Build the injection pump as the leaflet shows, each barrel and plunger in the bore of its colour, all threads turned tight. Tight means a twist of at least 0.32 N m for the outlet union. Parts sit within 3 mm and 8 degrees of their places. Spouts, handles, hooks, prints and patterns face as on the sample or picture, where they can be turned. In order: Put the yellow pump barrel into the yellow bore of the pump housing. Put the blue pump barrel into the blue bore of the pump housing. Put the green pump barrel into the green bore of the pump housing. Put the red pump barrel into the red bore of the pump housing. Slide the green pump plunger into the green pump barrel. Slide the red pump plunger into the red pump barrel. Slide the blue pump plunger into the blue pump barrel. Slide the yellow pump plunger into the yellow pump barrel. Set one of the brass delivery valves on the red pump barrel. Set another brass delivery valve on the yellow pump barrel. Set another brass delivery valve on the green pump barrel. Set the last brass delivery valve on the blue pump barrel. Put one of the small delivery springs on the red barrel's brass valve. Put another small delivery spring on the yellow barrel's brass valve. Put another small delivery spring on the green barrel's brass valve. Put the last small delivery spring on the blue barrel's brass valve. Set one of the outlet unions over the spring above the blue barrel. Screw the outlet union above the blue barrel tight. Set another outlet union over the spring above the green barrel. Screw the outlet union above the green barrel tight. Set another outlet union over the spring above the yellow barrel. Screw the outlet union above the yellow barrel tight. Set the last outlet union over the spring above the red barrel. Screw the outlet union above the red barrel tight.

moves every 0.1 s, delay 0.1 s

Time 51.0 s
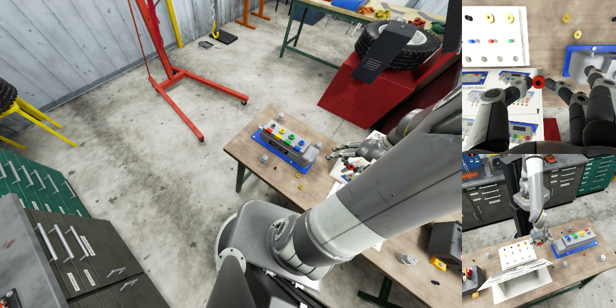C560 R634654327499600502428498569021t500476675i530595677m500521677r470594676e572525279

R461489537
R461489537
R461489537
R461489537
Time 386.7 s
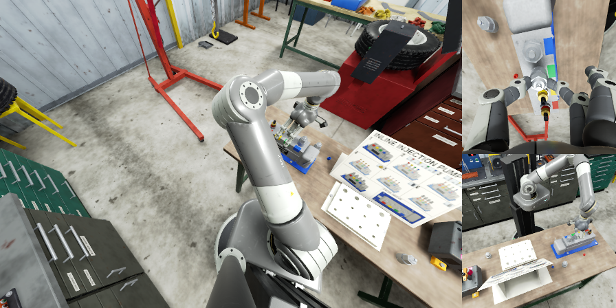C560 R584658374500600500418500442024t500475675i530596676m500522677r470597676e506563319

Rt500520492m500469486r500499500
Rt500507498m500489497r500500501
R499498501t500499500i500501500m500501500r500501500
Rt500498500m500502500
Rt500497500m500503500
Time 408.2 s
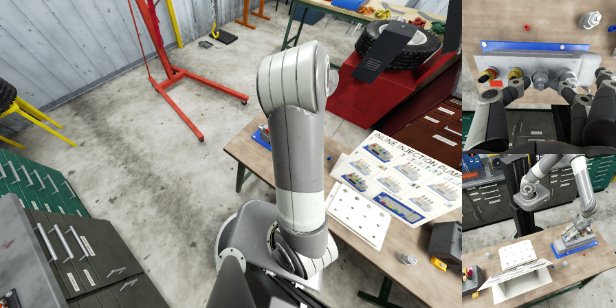C560 R583659375500600500575500433032t500472676i530617663m500527678r470616664e528541309

Rt500504500
Rt500504500m500502500
Rt500504500
Rt500504499i500499501m500492498r500500501
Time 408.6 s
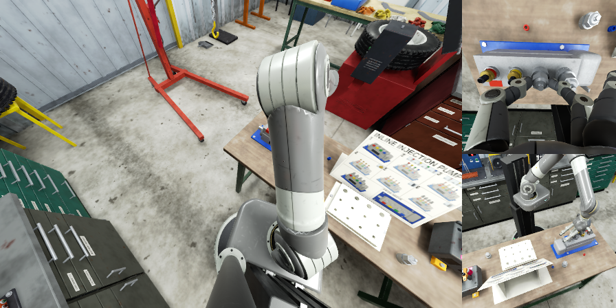C560 R583659375500600500575500433027t500476676i530625657m500527678r470624657e528541309

Rt500514494i500496504m500476491r500496504
Rt500523489i500493506m500462482r500493506
R501500498500502500500t500526487i500491507m500459479r500493506
R500500499500512500500t500528487i500490507m500459479r500492506
R500500498501520501500t500527488i500493505r500492506
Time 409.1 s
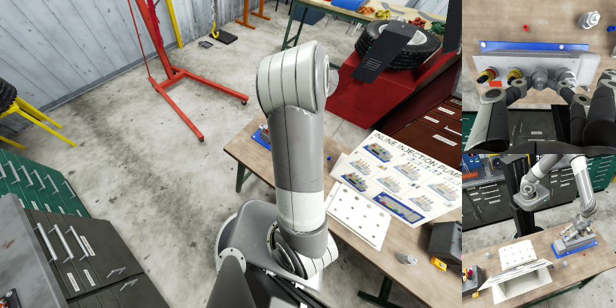C560 R583659375501600499574499433024t500477675i530617664m500525678r470619662e527542309

R501500498501515501500i500497502r500492506
Rr500492505
R500499498500503500500r500492505
Ri500503498r500493504
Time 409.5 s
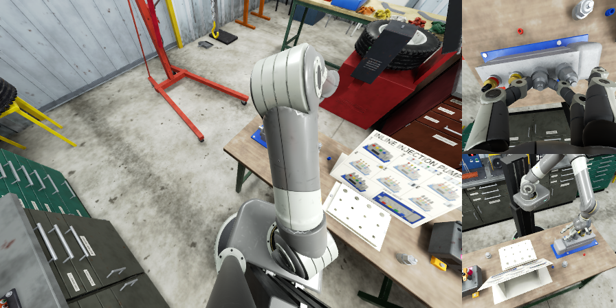C560 R583659375500600500561500420024t500477675i530605672m500525678r470610669e525543310

Ri500503498r500492504
R500500498500503500500
R500500498500515500500r500494503
R500500498500525500500r500494503
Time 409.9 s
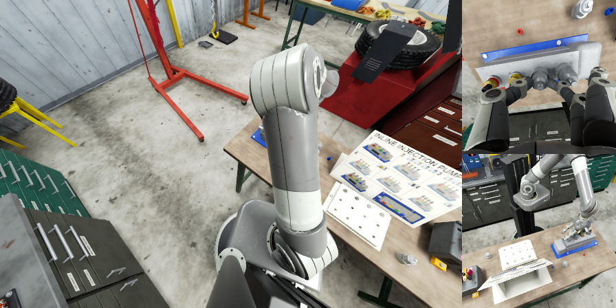C560 R583659375500600500559500419024t500477675i530605672m500525678r470600674e525543310

R500500499500519500500
R500500498500509501500
hold
hold
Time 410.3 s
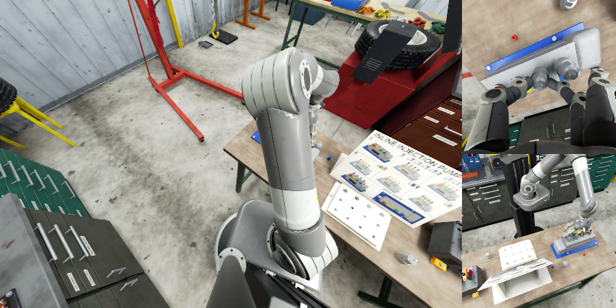C560 R584659375500600500540500408024t500477675i530605672m500525678r470595676e522545311

Rt500517494i500502499m500474490
Rt500503499i500501500m500495499
Rt500499500m500501500
Rt500498500m500502500
R500500499t500497500m500503500
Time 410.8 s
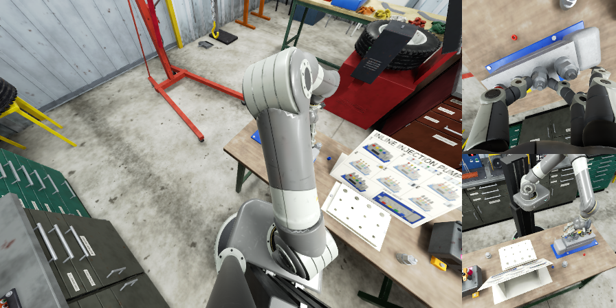C560 R584659375500600500539500408027t500475676i530606672m500526678r470595676e522545311

Rm500503500
Rt500497500i500502499r500502499
Rm500500499
Rm500499500
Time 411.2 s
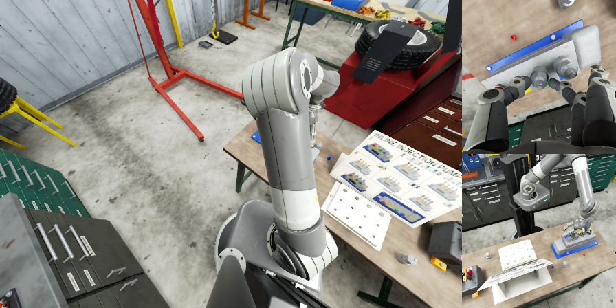C560 R583659375500600500538500407033t500472676i530605672m500529678r470595676e522545311

Rt500498500i500507495r500512494
Ri500510493r500517490
Rm500501500r500516490
Rt500499500i500509493r500515489
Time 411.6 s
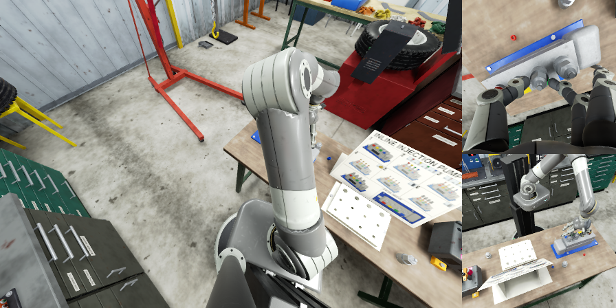C560 R584659375500600500537500407035t500470676i530611668m500528678r470605671e522545311

Rt500499500i500507494r500513490
Rr500510492
R500498500500499500500i500505496r500506495
R500493500500498500500i500505496
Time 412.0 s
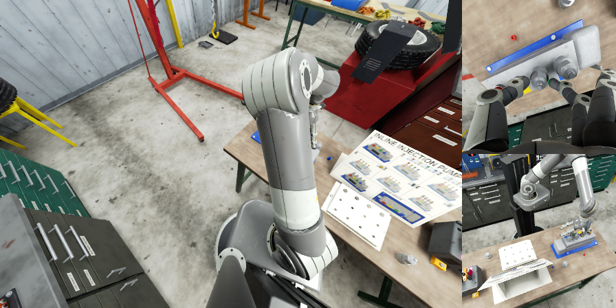C560 R584659375500600500537500407036t500469676i530618663m500529678r470622659e522545311

R503487500500493500500t500497500m500502500
R511482500500482500500i500505496r500501499
R523483501500473500500
R538491502500471500500
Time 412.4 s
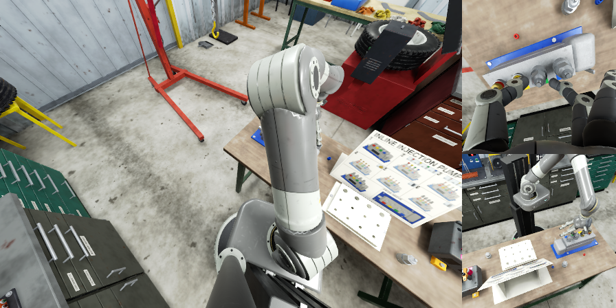C560 R586653375500600500550500414040t500467676i530623659m500531678r470624657e526542309

R547501502500470500500i500502498
R550509502500469500500e536507516
R549516501500468500500
R546524501500468500500
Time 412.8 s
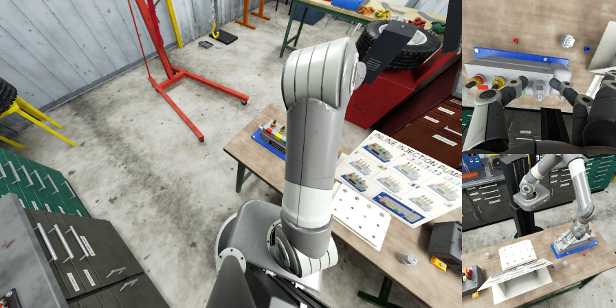C560 R604653376500600500584500446041t500466676i530623659m500531678r470624657e540542313

R542530500501469500500
R538536499501472500500i500503497
R533538499501474499500
R526535500501476499500
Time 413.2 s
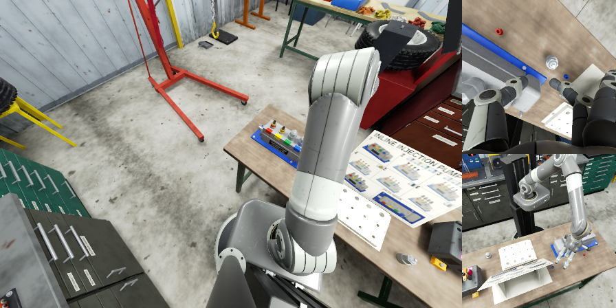C560 R623666376499600499600501490041t500466676i530623659m500531678r470625657e558549321

R518529500501480499500
R510521500501489499500
R504513500501496500500
hold
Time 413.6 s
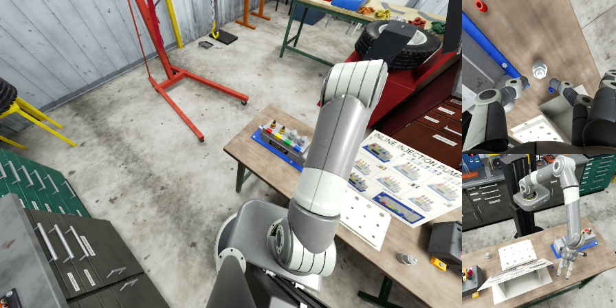C560 R632679376500600500598500519041t500466676i530622659m500531678r470625657e567556324

hold
hold
hold
hold
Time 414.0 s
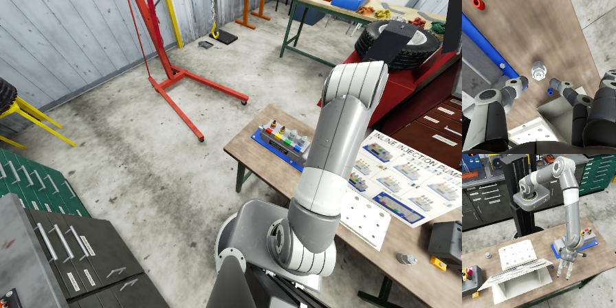C560 R632680376500600500598500520041t500466676i530622659m500531678r470625657e568556325

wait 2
R500503500
R500507500
R500512500500499500500
R500516501
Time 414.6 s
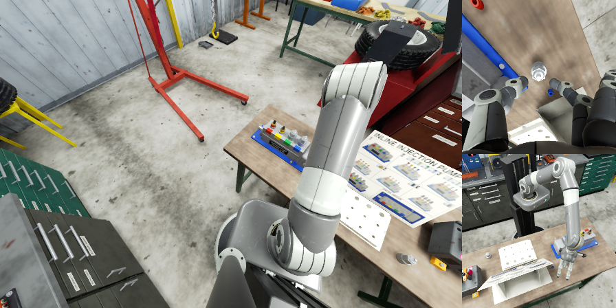C560 R632681376500600500598500520041t500466676i530622659m500531678r470625657e569557325

R500518501
R500517500t500504500i500502498m500497500
R500513499t500507499i500501499m500490498r500498502
R500508500t500503500i500502498m500497500r500501500
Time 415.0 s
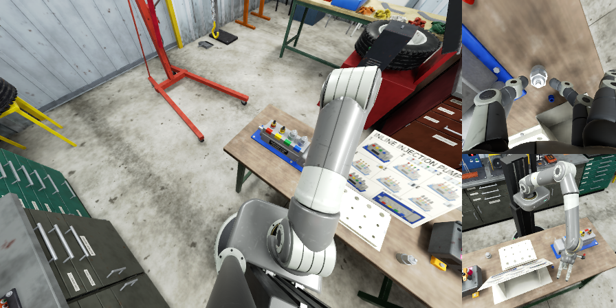C560 R632689376500600500598500521041t500467676i530622659m500531678r470625657e570561327

Rt500508498i500502498m500489497r500498502
R499501500t500499500i500505496m500503501r500501499
Rt500503500i500504497m500498501
Rt500504499i500503498m500495499r500500501
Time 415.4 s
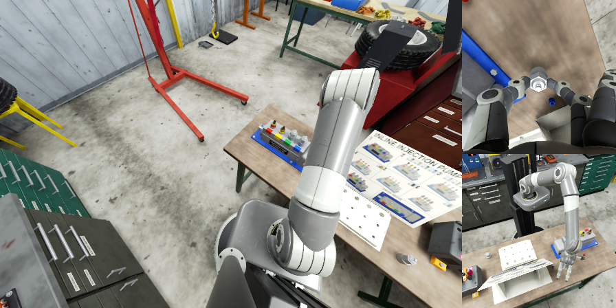C560 R632691376500600500598500521028t500472675i530621660m500524677r470624658e571562328

Rt500515495i500497502m500477492r500494505
Rt500525490i500493506m500463482r500493506
Rt500527489i500492506m500461481r500490508
Rt500527489i500492506m500462481r500494505
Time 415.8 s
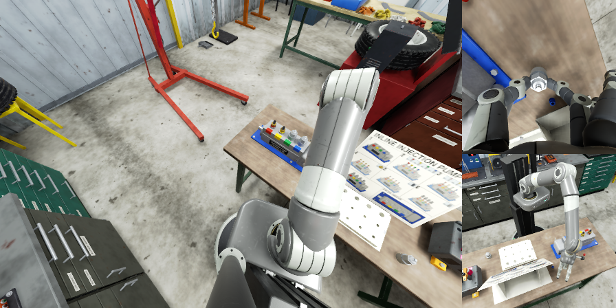C560 R632691376500600500598500521024t500474675i530621660m500522677r470618663e570562328

Ri500492506m500461480r500496503
Ri500492505r500498502
Ri500492505r500498502
R501498500i500492505
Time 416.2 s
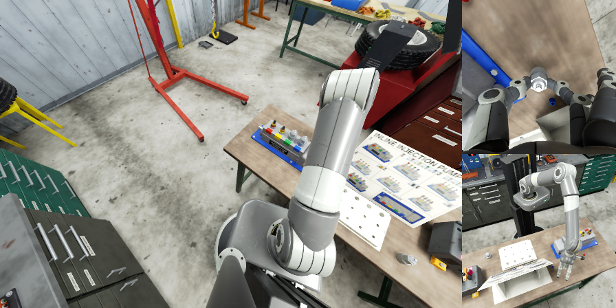C560 R632691376500600500598500521024t500475675i530612667m500522677r470611669e571562328

R501494500500498500500i500492505
R500488502500496500500i500492505r500497502
R499478508500493500500i500492504r500496503
R498471513500488500500
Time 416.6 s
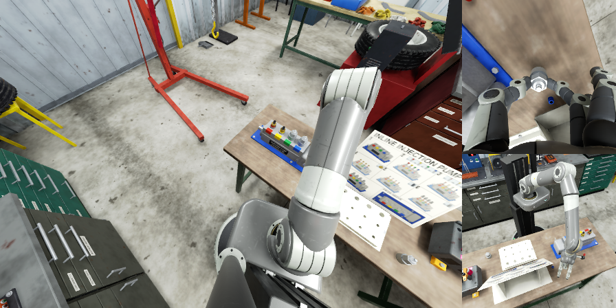C560 R632689377500600500597500524024t500475675i530602673m500522677r470608670e570560327

R496473512500481500500r500499500
R493479509500475500500i500497501r500502498
R492483506500471500500
R491484504500469500500r500497501
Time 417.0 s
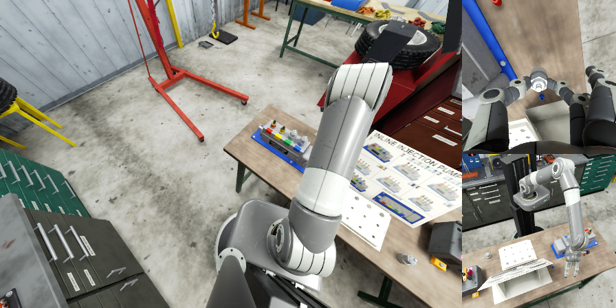C560 R630678382500600500587500550024t500475675i530596676m500522677r470605672e570556324

R490484503500468500500r500494503e499490492
R488483503499468500500r500493504e497489491
R485482503499468500500r500494503e498488489
R484480503500469500500
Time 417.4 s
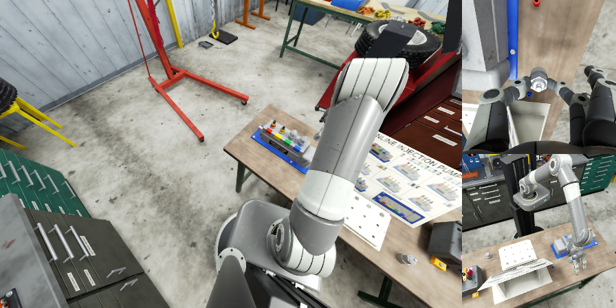C560 R626671383500600500553500585024t500475675i530595676m500522677r470601673e570551319

R482478502500468500500
R481477502500468500500r500497501
R479476502500468500500
R477475502499468501500
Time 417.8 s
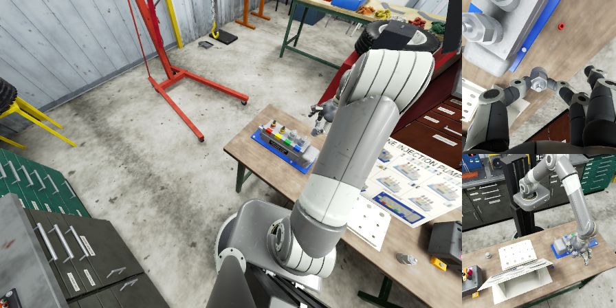C560 R618662384500600500506500600024t500475675i530595676m500522677r470597675e569544313

R477475501499468501500
R478476501500468500500
R479478501500468500500
R479480501500468500500
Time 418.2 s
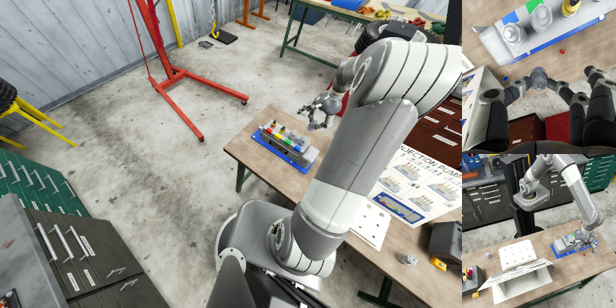C560 R608651385500600500457500590024t500475675i530595676m500522677r470595676e567538306

R480483501500468500500
R481485501499468500500
R481486501499468501500
R482488501500468501500
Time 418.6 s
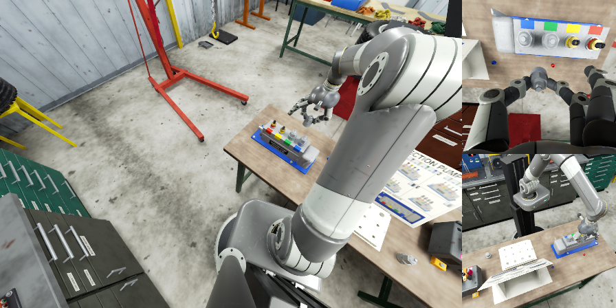C560 R599643385500600500419500559024t500475675i530595676m500522677r470595676e566534301

R483489500500468500500
R483491499500468500500
R484494500500468500500
R486495500500468500500
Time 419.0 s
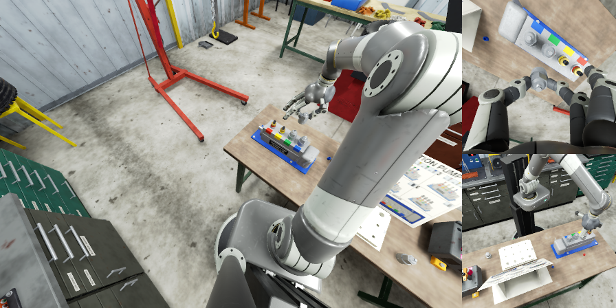C560 R591639385500600500401500512024t500475675i530595676m500522677r470595676e565532298

R487496499500468500500
R487498499500468500500
R487501499500469500500
R486503499500470500500e498499500
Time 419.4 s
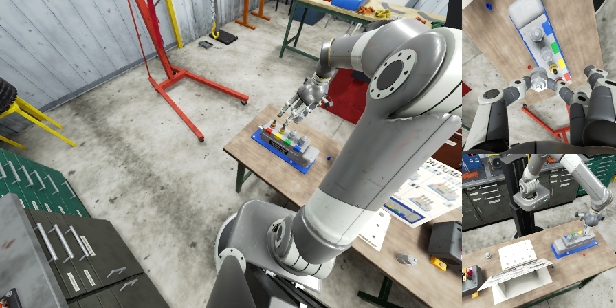C560 R585637385500600500407500463024t500475675i530595676m500522677r470595676e566531295

R482506499500469501500e497499501
R479508499500470501500
R485508498500476500500
R491506499500483500500e504501500
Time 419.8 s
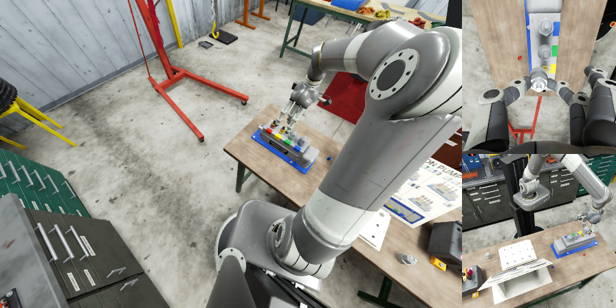C560 R577641385499600500434500425024t500475675i530595676m500522677r470595676e565531295

R494505499500486500500e515503499
R495505499500486500500e527506497
R495505499500488500500e527506498
R495506499500493500500e515504501
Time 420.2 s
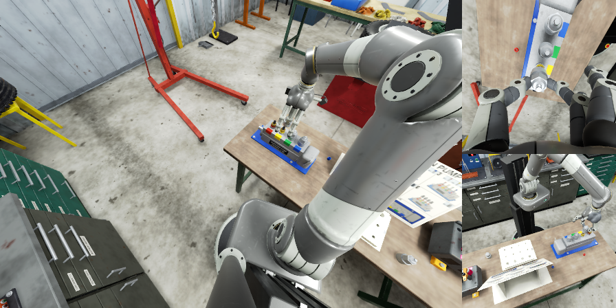C560 R574643384500600500455500411024t500475675i530595676m500522677r470595676e572532295

R495507500500497501500
hold
hold
R501499499
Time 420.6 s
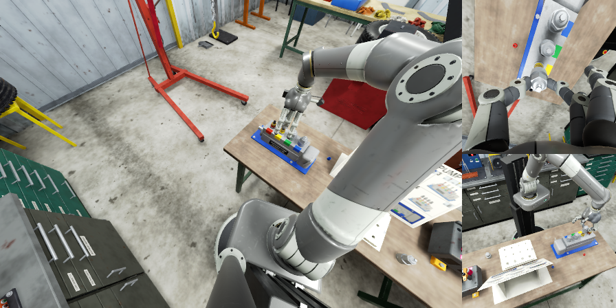C560 R572646384500600500461500408024t500475675i530595676m500522677r470595676e576534295

hold
hold
hold
hold
R500503500
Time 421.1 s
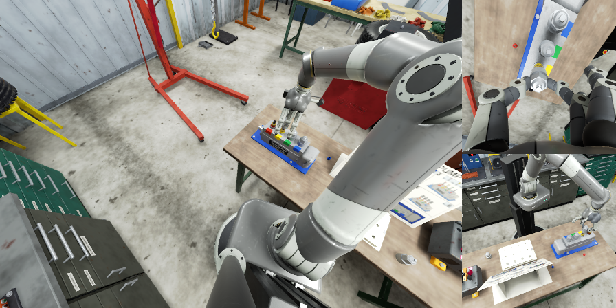C560 R572646384499600500461500408024t500475675i530595676m500522677r470595676e576534295

R499508500
R499512500
R500514500
R500514500
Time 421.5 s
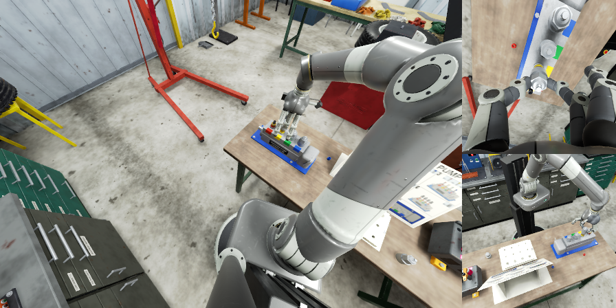C560 R572650384499600500461499408024t500475675i530595676m500522677r470595676e576535297

R500511500
R500508500
R500504500
R500501500
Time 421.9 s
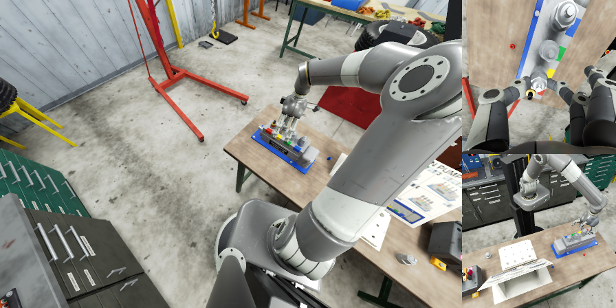C560 R572655384499600500461499408024t500475675i530595676m500522677r470595676e577536299

hold
hold
R501502499
R501504499
R500504500
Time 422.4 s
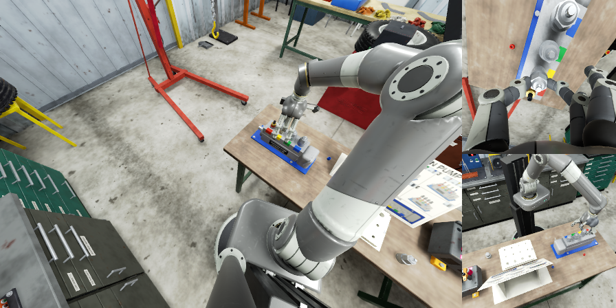C560 R572656384499600500461500408024t500475675i530595676m500522677r470595676e578537299

R500503500
R500503500500500499500
R500503499
hold
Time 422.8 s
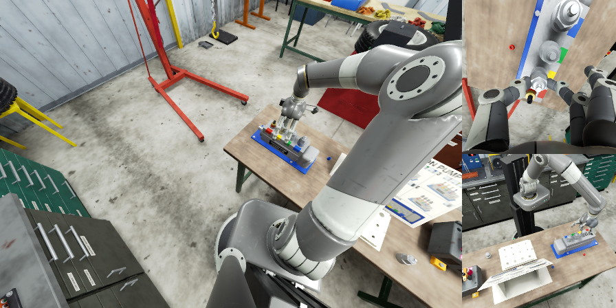C560 R572658384500600500461500408024t500475675i530595676m500522677r470595676e578537300

R500500500
hold
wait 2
R500499501500501500500
R500499501500511500500
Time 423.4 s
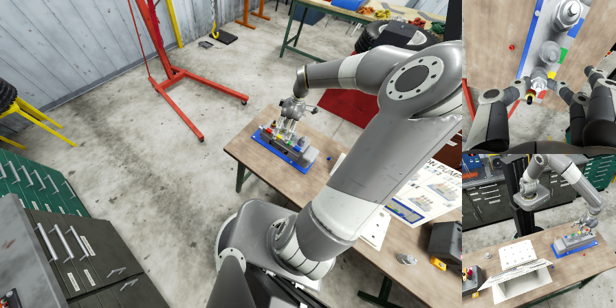C560 R572659384500600500461500408024t500475675i530595676m500522677r470595676e578537300

R500499501500523500500
R499499501501536500500
R499499500501547500500
R500499501500552500500
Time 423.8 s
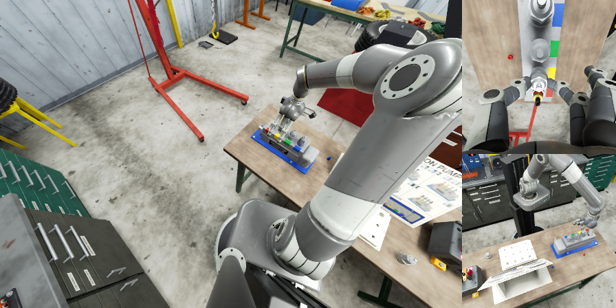C560 R572659384500600500426500432024t500475675i530595676m500522677r470595676e575537301

R500499501500553500500
R500499501500552500500
R500499501500552500500
R500499501500552499500
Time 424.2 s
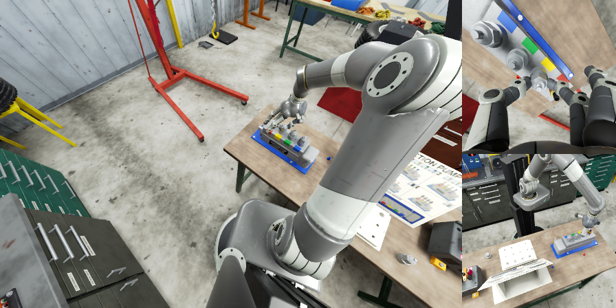C560 R572659384499600500400500507024t500475675i530595676m500522677r470595676e570536302

R500499501500552499500
R500499501500552500500
R501499500501552500500
R501499500500552500500
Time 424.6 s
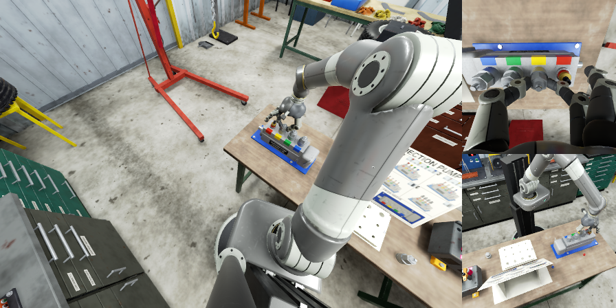C560 R572659384500600500436500577024t500475675i530595676m500522677r470595676e564535303

R501499500500552500500
R501499500500553500500
R501499500500553499500
R501499500500552500500
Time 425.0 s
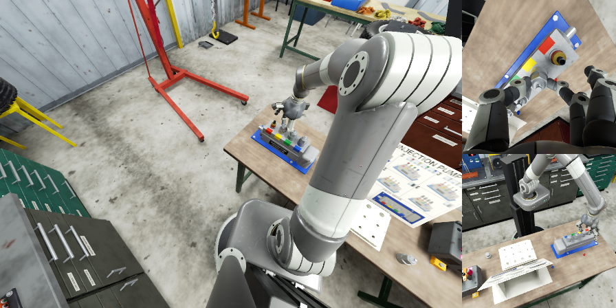C560 R572659384500600500511500599024t500475675i530595676m500522677r470595676e559535303

R501499500500552500500
R500499500500552500500
R500499500500552500500
R500499499500552500500
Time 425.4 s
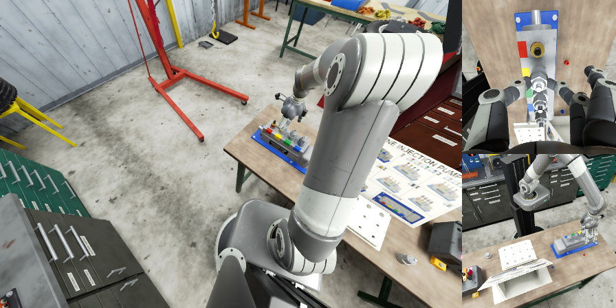C560 R572659384500600500579500561024t500475675i530595676m500522677r470595676e553535304

R500499499500550500500
R500499499500541500500
R500498499500529500500
R500498500500515500500
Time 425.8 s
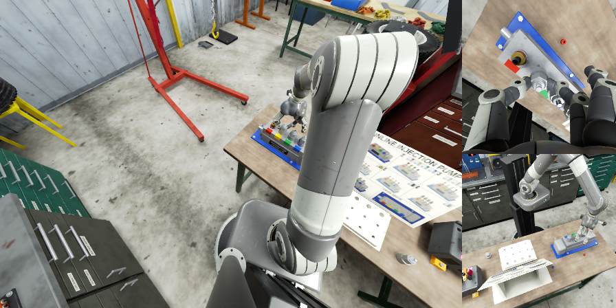C560 R572659384500600500600500497024t500475675i530595676m500522677r470595676e548535305

R500498500500505500500
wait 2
R500499499t500520492m500470487
Rt500507498m500489497
Rt500499500m500501500
Rt500498500m500502500
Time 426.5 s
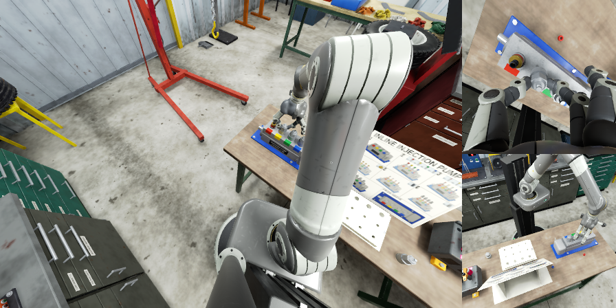C560 R572659384500600500599500488025t500474675i530595676m500523678r470595676e546536305

R500499500t500497500m500503500
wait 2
Ri500509496m500502500r500508496
Rt500499500i500517491r500519490
R500498499t500498500i500517491m500502500r500520488
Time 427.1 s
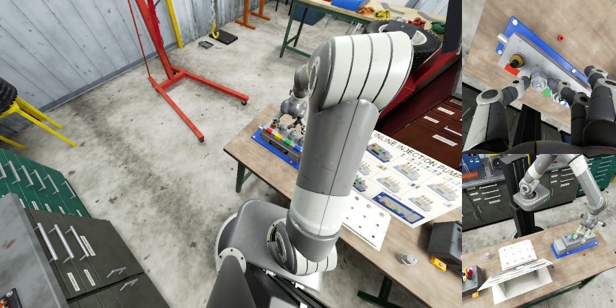C560 R572658384500600500599500488032t500471675i530596676m500526678r470596676e547536305

R500496499i500516489r500516489
R500493500i500514489m500501500r500511491
R500491500500498500500i500512491r500510492
R500493500499487500500
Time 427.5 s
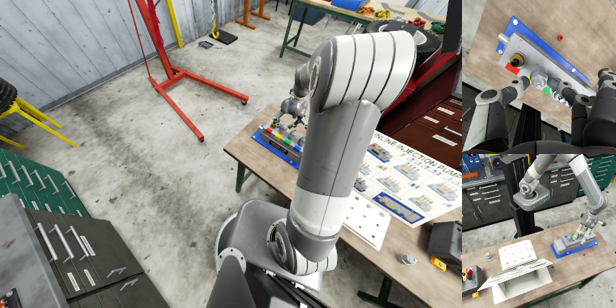C560 R572657384500600500599500488035t500469675i530616664m500528678r470617663e547535305

R500498500499474500500i500504497
R500500500500461500500
R500500500500451500500r500501499
R501500500500447500500
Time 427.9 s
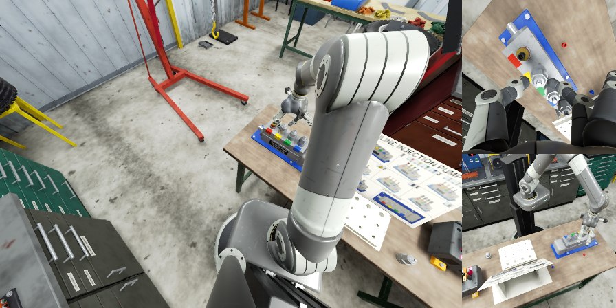C560 R572655384500600500597500526036t500469675i530625657m500529678r470624658e549534303

R501500500500447501500
R500500500500447501500
R500499499500448500500
R500499499500449500500
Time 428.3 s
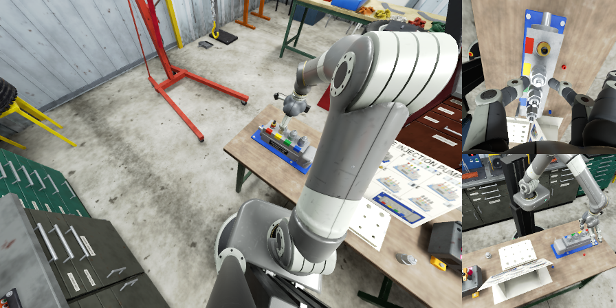C560 R572655384500600500547500588036t500469675i530625657m500529678r470625657e555534302

R500500500500449500500
R500500500500449500500
R500500500500449500500
R500500500500449500500
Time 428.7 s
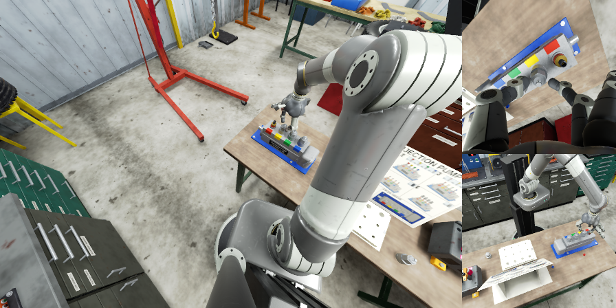C560 R572655384500600500470500595036t500469675i530625657m500529678r470625657e560533301

R500500500500449500500
R501500500500449500500
R501500500500449500500e508502499
R500500500500449500500
